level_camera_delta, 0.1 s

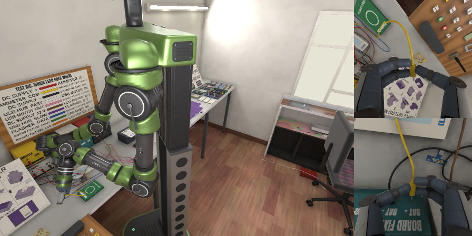R -746 919 950, -7 100 4, -45 0 -89, 5, tips 0 -12 127, 12 10 130, -12 9 130. L -496 745 562, -30 95 2, 18 7 -98, 6, tips 0 12 128, 12 -12 130, -12 -11 130. Base. Camera 1757, 1 50 86, 100 -2 0

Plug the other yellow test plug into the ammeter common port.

R496503502500500501495t500504498i500496498m500494497 L500500500500500500494t500496498i500504498m500503498 B500500500
